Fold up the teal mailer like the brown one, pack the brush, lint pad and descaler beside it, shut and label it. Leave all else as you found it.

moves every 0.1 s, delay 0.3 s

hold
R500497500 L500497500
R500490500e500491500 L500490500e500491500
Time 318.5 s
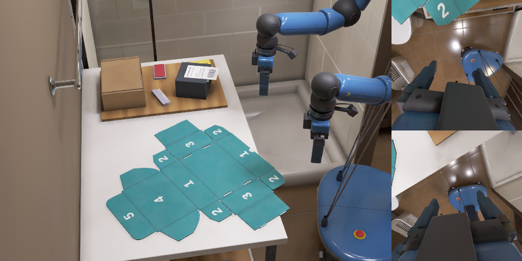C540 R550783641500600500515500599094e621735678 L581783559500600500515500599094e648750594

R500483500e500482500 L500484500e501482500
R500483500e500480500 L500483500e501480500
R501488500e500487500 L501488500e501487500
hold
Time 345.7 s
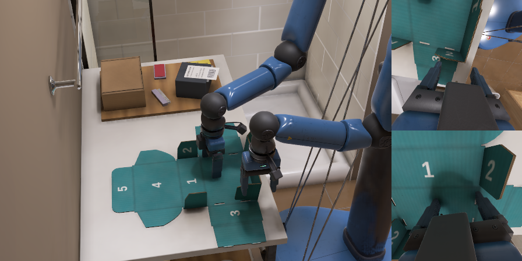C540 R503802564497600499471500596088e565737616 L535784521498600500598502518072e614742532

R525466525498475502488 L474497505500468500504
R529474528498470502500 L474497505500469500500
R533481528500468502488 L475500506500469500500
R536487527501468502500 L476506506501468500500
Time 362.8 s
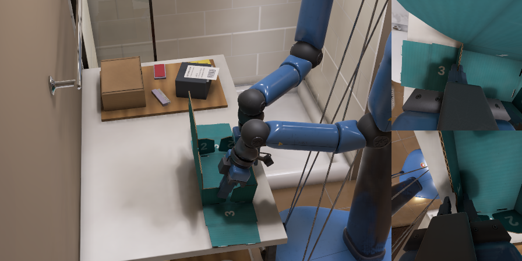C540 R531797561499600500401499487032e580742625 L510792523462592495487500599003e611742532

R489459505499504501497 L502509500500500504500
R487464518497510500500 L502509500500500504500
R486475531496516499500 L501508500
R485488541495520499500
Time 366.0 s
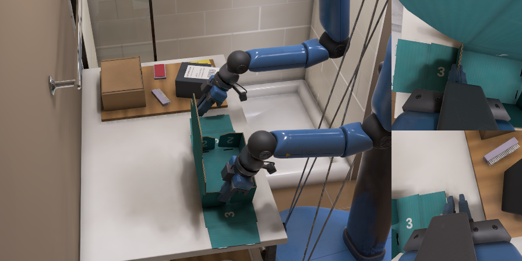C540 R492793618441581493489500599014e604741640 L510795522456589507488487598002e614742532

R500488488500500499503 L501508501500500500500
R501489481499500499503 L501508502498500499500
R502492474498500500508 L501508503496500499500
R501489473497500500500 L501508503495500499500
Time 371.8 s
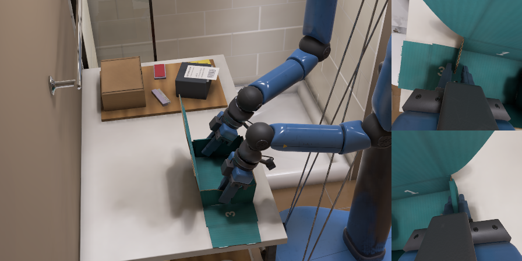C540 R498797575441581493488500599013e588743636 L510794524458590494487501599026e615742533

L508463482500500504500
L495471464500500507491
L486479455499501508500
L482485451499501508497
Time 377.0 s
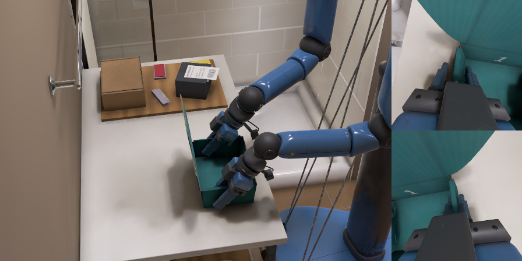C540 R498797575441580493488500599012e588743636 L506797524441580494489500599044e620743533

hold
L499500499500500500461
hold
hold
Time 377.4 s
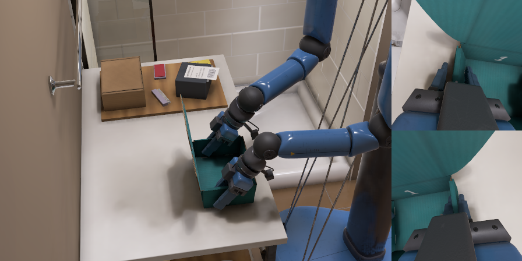C540 R498797575441580493487500599012e588743636 L506797524441581494490500599039e619743533

hold
hold
hold
hold
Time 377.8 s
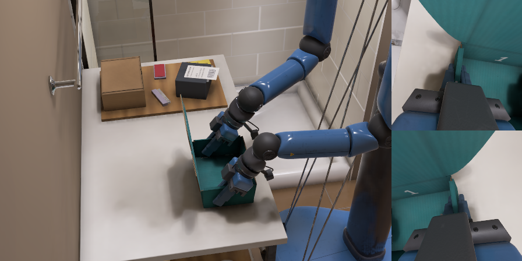C540 R498797575441580493488500599012e588743636 L506798523442581494489499599016e619743533

hold
hold
R499503502 L500500499
R499503504 L500500497
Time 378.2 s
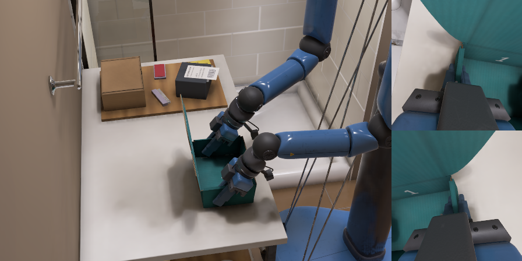C540 R498797575441580493488500599012e588743636 L506798523442581494489500599013e619743533

hold
hold
R499503502 L500500500
R499503500 L500500502
R499503499
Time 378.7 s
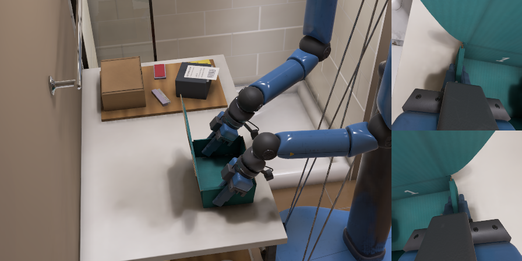C540 R498797575441580493488500599012e588743637 L506798523442581493489500599013e619743533

L499500502
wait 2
R495503507500499499507 L497500508500500501507
R491503515500498499500 L494500514500498501500
R489503519500498499500 L493501516500498501500
R490504519500498499500 L493502514500498501500
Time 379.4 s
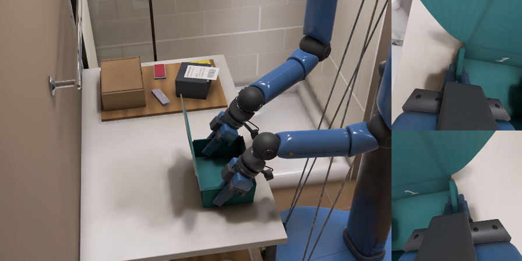C540 R498797575441580493488500599012e588743637 L506798523442581493489500599013e619743533

R494508513 L495505508
R498512507 L498509501500499501500
R500516504 L500513498
R500520504 L500518498
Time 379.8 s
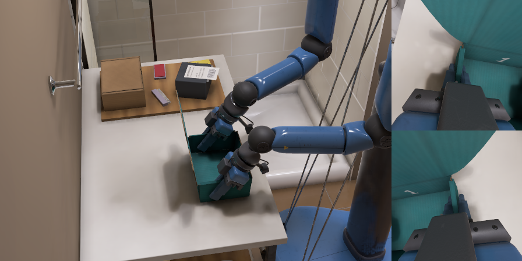C540 R494797581441580491485500599013e590743638 L503798530443581491485500599013e616742533

R500523504500499499507 L500522498
R500525504 L500524498499500500507
R499525504 L500524498
hold
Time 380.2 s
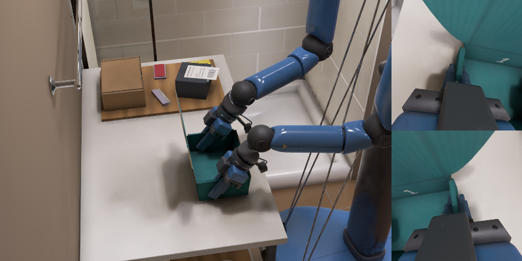C540 R494798582441580491485500599014e589742637 L503798530442581491485500599014e615742533

L500523498
hold
hold
hold
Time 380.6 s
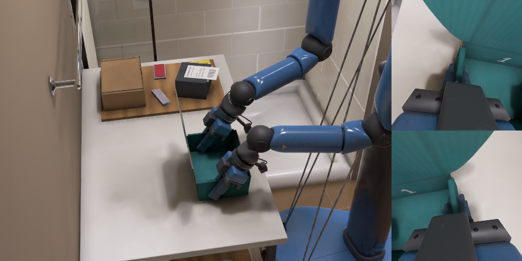C540 R494799582444582491485500599014e588742636 L503798530443581491485500599014e614742533

hold
hold
hold
R498522504 L499522498
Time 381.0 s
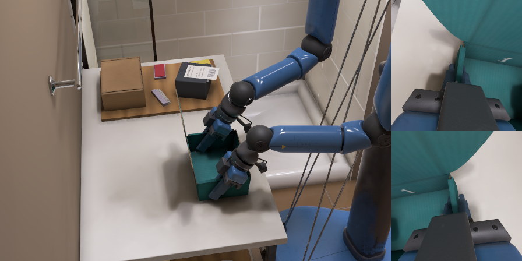C540 R494799582444582491485500599014e588743636 L503799530443582491485500599014e614742533

L499523498
hold
L499522498500500503500
hold
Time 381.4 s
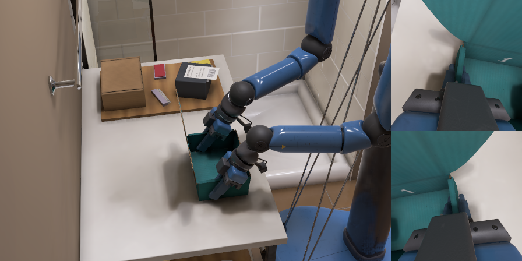C540 R494799582444583491485501599014e588743636 L503799530444582491485501599014e614742533

R497522504
hold
hold
hold
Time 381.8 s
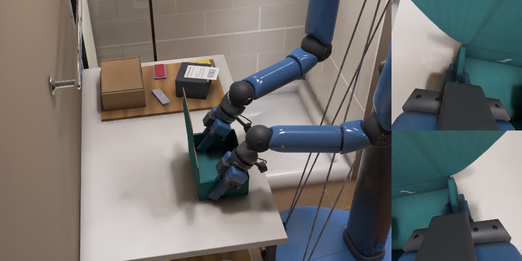C540 R495799582445583491485501599014e588743636 L503799530444583491485501599014e614742533

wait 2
R497511504 L499511498
R497501504500499505520 L499502498500500504520
R497499504 L499499498
hold
R500502503
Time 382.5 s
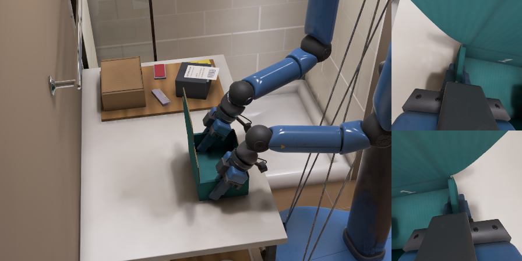C540 R495799582446584491485500599014e588743636 L503799530445583491485500599014e614743533

hold
hold
R500502500 L500501499
R503490500500500501500 L502490500
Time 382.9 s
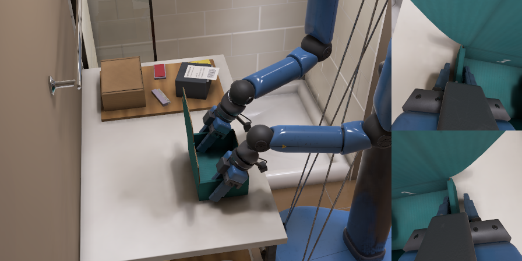C540 R494798583443582491485500599034e590743637 L503798530443581491484500599034e616743533

R506477500500500501497 L504477501
R507469499 L506469502500501501497
R508469500 L507468503
R508470500500501500500 L507469503
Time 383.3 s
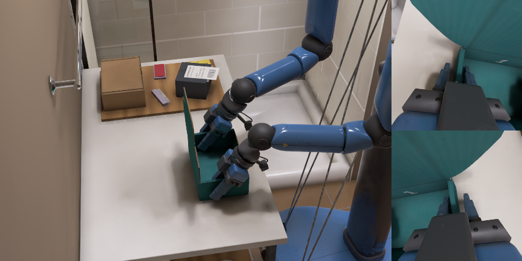C540 R495795583442581491485500599034e591743638 L503795530442581491484500599034e617743533

R507471503500501499508 L506471500500502499503
R508478521500502495500 L504476487499512497500
R510487541500504490511 L502480473498523494509
R506493550499513489500 L503481468498528493500
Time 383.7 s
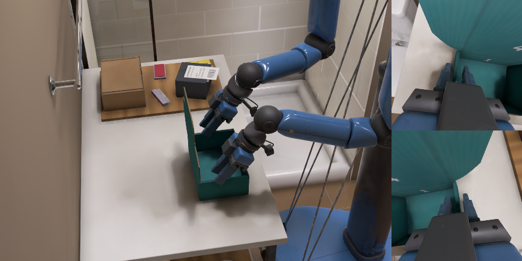C540 R498782583442581491485500599031e593742640 L506782531441581491485500599031e620743533

R500496552497522489500 L504481467498528494514
R495498553495527489500 L504481466497528493500
R491499551495530490500 L504482466497528493505
R481500546496529491500 L504482467497528493500
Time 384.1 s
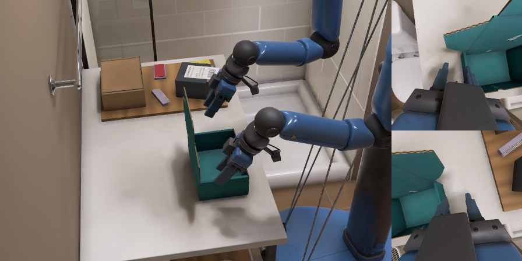C540 R501775601453588497499503600042e596742641 L508771520449585509520502598045e615742532

R470500541497527492503 L504483469497526493500
R464500537497525492500 L503489481499516496500
R461499535496524493504 L501497494
R461499535496523493500
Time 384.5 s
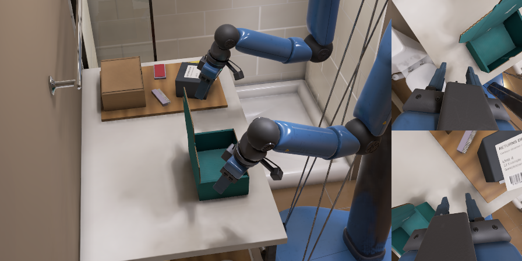C540 R495774622467594507541507591042e590743637 L511762505465590524559502581050e600740524

R462499534497523493500 L500500501499500500500
R462499533497523493500
R463502531497522493500
R472517523497516495500
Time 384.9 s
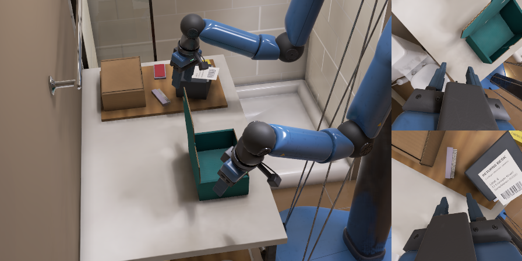C540 R478774638482598511572505569046e567740635 L511760502469591527566500575050e594738520

R483530514498510498500
R493523506
hold
hold
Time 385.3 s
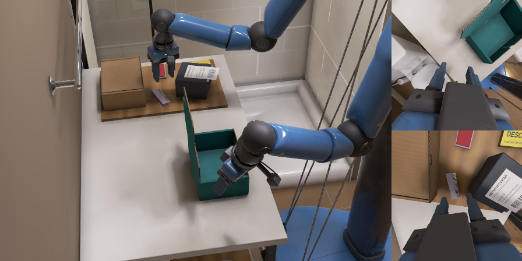C540 R463779649495599509589500546046e546732638 L511760502469591527567501575050e594738520

R501500499500500500500
hold
hold
hold
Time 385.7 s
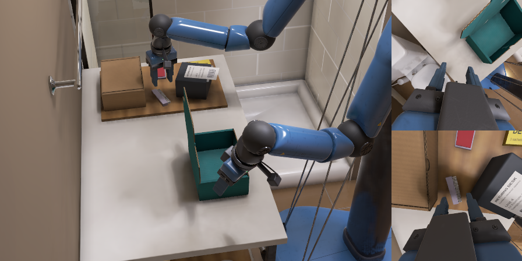C540 R463782650495599509590500544046e545732639 L511760502469591527567501575050e594738520

hold
R502500500 L502500500
R503499499 L503499500
hold
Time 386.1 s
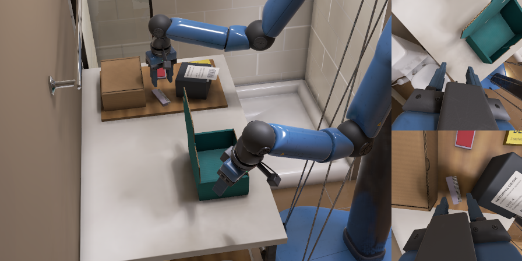C540 R462783650495599509590500544046e545732639 L511760502469591527567501575050e594738520

L501500500
hold
hold
R496511500500498500500
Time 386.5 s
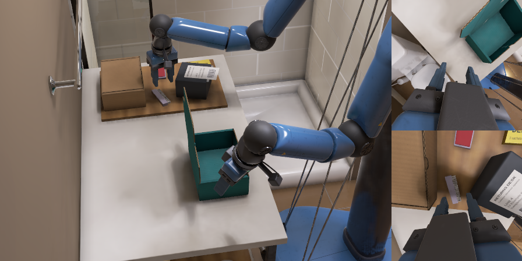C540 R463782650495599509590500544046e545732639 L512760502469591527567501575050e595738520

R493521500500496500500
R493524500500497500500
R495524500500498500500
R498525500
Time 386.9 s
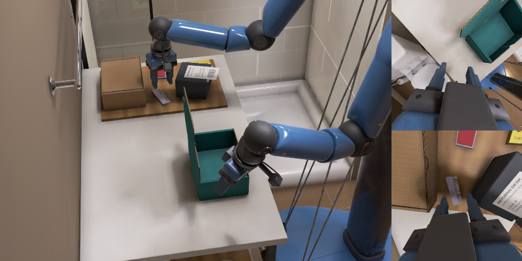C540 R462784650495599509589500545046e545732639 L512760502469591527567501575050e595738520

R500523500
R501513500
hold
hold
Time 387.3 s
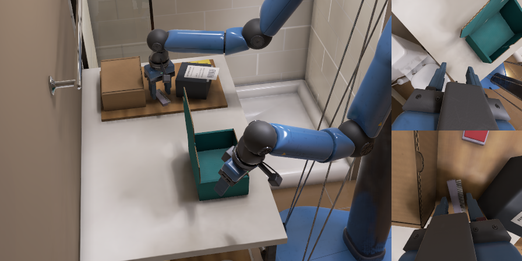C540 R460797650496600509588500548046e542730639 L512760502469591527567501575050e595738520

R500500500500500500492
hold
hold
hold
hold
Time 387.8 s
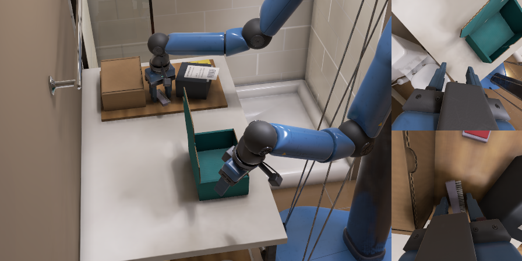C540 R460799650495599509588500548046e542730639 L512760502469591527567501575050e595738520

R501499500500500500492
hold
R500500500500500500492
hold
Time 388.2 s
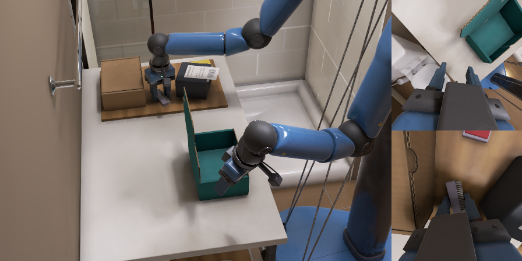C540 R460799650495599509588500548038e542730639 L512760502469591527567501575050e595738520

hold
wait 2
R500477500
R500454499
R502447498500499500500
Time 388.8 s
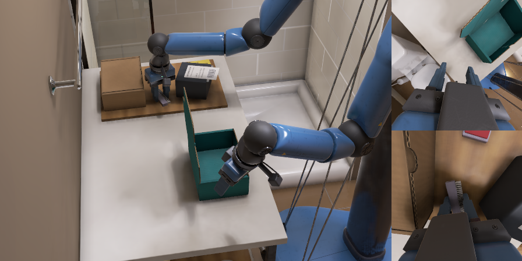C540 R460799650495599509588500548031e542730639 L512760502469591527567501575050e595738520

R507451494500498500500
R519467481501494500500
R530484469501489499500
R535494463500487499500
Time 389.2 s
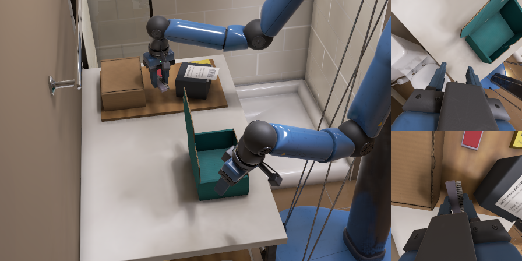C540 R461781649494599509587501549031e543731639 L512760502469591527567501575050e595738520

R537498461499487500500
R538500461500487500500
R537500461500486499500
R537501462499486499500
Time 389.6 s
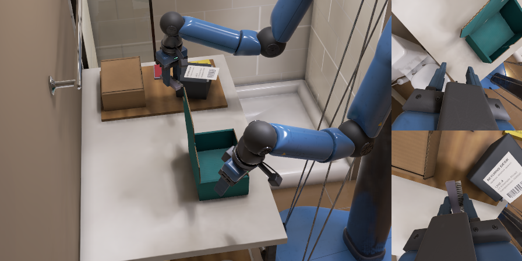C540 R473774636493599509578500562031e553736635 L512760502469591527567501575050e595738520

R537501462499487499500
R536500461500487499500
R534500460500486500500
R527501456499485500500
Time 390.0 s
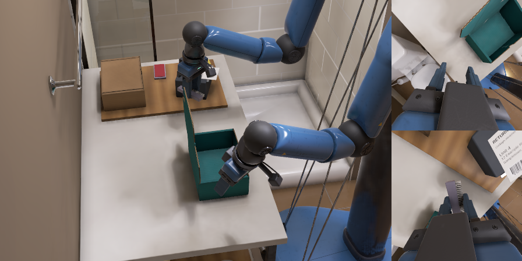C540 R490774619491599507564500577031e568740632 L512760502469591527567501575050e595738520

R518502451499485499500
R511503448500484499500
R507504447500484500500
R505504446499484500500
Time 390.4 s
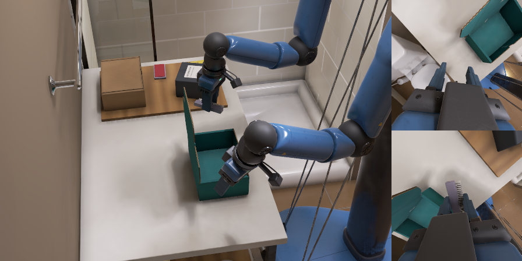C540 R504774601490599505546500589031e577742631 L512760502469591527567501575050e595738520

R506503446499483500500
R506502447499483500500
R506502447499484500500
R506503447499484500500
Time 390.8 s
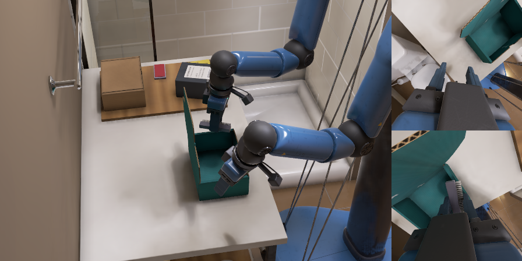C540 R507776580490599504526499597031e574741625 L512760502469591527567501575050e595738520

R505505448499484500500
R501516455500487500500
R497529466500490500500
R493540481499494500500
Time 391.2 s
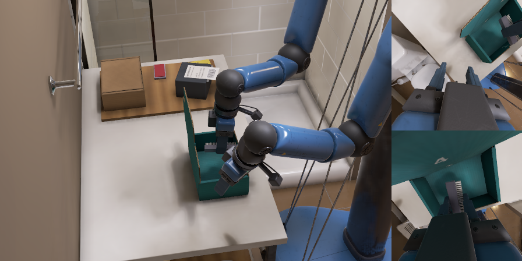C540 R510778554489599500497499600031e568738614 L512760502469591527567501575050e595738520

R490545494
R492538500
R497526501
R499513501
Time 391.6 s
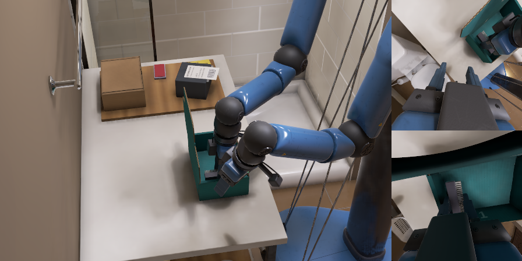C540 R510789541490599499485499599031e564734605 L512760502469591527567501575050e595738520

hold
hold
hold
R500500501500500500510
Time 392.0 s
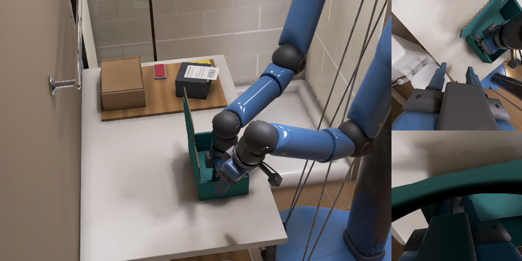C540 R508801541490599498485500599031e563733604 L512760502469591527567501575050e595738520

R500500501500500500507
R500500500
hold
R500496500
R502477500
